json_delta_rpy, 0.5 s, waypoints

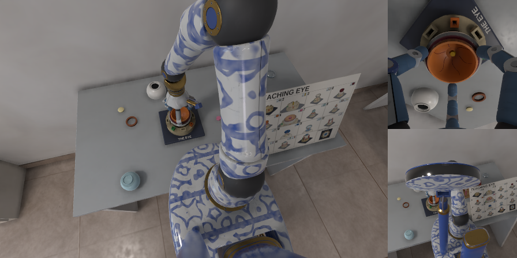R 403 90 102, -1 0 -100, -28 96 0, 82, tips 0 -49 146, 43 24 147, -42 24 146. Base. Head -15 64. Camera 0 135 762, 42 -11 -90, -26 -97 0

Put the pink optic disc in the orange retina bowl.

{"arm": {"position": {"x": 0.1, "y": 0.1, "z": 4.5}, "rotation": {"roll": 0.1, "pitch": -0.1, "yaw": 0.1}, "grip": 0.65, "thumb": {"thumb_x": 0.0, "thumb_y": -4.8, "thumb_z": 0.0}, "index": {"index_x": 4.0, "index_y": 3.4, "index_z": 0.0}, "middle": {"middle_x": -5.9, "middle_y": 3.4, "middle_z": 0.0}}, "head": {"pan": 0.0, "tilt": -0.1}}
